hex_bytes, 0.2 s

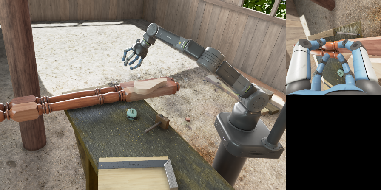R -18 581 1313, -53 85 2, 72 47 -51, 51, tips 0 -39 147, 27 0 147, 0 29 147, -28 0 147. Camera 1592, 6 51 86, 99 -12 0

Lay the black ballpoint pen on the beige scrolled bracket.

85781F96F78D666771C838008648008038008028007FA80280A800802
